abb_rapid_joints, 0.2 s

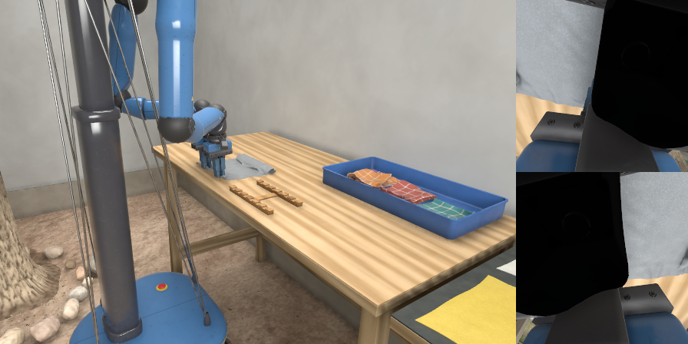R joints -43 -15 108 -2 -90 -46, 278 -38 13, 5 0 -100, 100 0 5, 11. L joints -36 -19 110 -2 -89 -55, 281 78 13, 5 0 -100, -100 1 -5, 12. Torso joints 755. Base. Camera -339 -1231 478, 52 79 -32, 84 -55 1
T_ROB_R: MoveAbsJ [-43.4,-15.2,107.6,-1.9,-90.5,-46.4], vmax, fine, tool0;
T_ROB_R: g_MoveTo 10.7;
T_ROB_L: MoveAbsJ [-35.9,-19.0,110.5,-1.8,-89.4,-54.7], vmax, fine, tool0;
T_ROB_L: g_MoveTo 12.2;
Set_torso [755.4];
Set_base [0.0,0.0,0.0];

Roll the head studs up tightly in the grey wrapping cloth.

T_ROB_R: MoveAbsJ [-43.2,-14.8,107.1,-2.1,-90.5,-46.6], vmax, fine, tool0;
T_ROB_R: g_MoveTo 7.3;
T_ROB_L: MoveAbsJ [-35.6,-18.6,109.8,-2.2,-88.7,-54.8], vmax, fine, tool0;
T_ROB_L: g_MoveTo 10.1;
Set_base [0.1,0.1,0.0];
